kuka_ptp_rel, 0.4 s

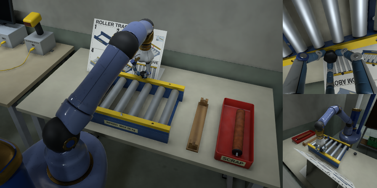R joints 28 50 37 69 -29 71 -35, 628 -78 114, 0 0 -100, 73 69 0, 28, tips 0 -21 145, 20 13 146, -19 12 145. Torso joints 537. Base. Camera -332 -387 841, 72 24 -65, 33 -94 2

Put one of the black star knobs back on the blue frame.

PTP_REL {A1 -5.21, A2 -2.51, A3 -10.36, A4 0.43, A5 8.47, A6 -2.24, A7 41.22}
GRIP(13.6)
